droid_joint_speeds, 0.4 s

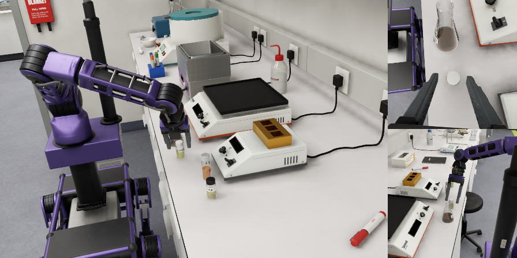R joints 3 52 66 94 -18 74 76, 308 359 50, -51 11 -85, 21 98 0, 52. Torso joints 77. Camera 1366 238 615, -89 15 -44, 20 98 -9

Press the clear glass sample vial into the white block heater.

[-0.13, -0.34, -0.04, 0.24, -0.35, -0.21, 0.09, 0.34, 0.000]
